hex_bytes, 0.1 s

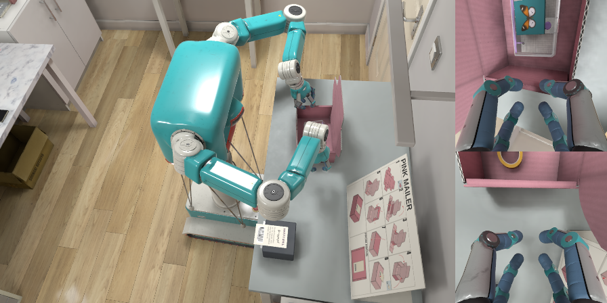R 188 1241 685, 13 99 0, 65 -9 -75, 34, tips 0 -24 123, 23 0 123, 0 24 123, -24 0 123. L 181 1255 990, 37 93 -4, -72 26 -64, 34, tips 0 24 123, 24 0 123, 0 -24 123, -24 0 123. Base. Camera 2160, -11 85 52, 99 12 0

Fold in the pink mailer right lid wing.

800800800800800800B9C8008008008008008008008008008008008008067FB88A800800800B95800800800800800800800800800800800800800800800
